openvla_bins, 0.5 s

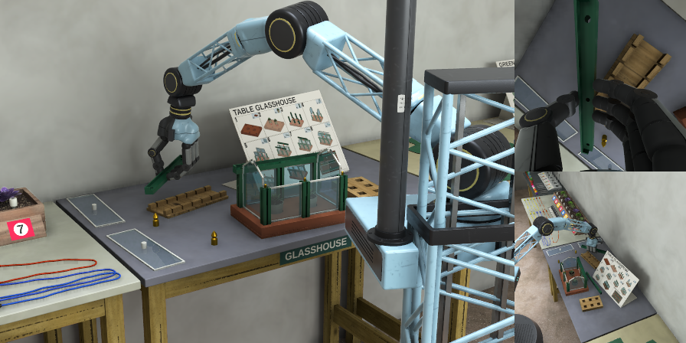R -237 4 2274, -12 91 40, 96 22 -20, 18, tips 0 -45 177, 30 -3 167, 0 -3 167, -30 -3 167. Base. Camera 792, -1 -95 -31

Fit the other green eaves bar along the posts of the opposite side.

153 121 74 126 62 95 6 128 128 128 128 128 128 128 128 128 128 128 128 128 128 128
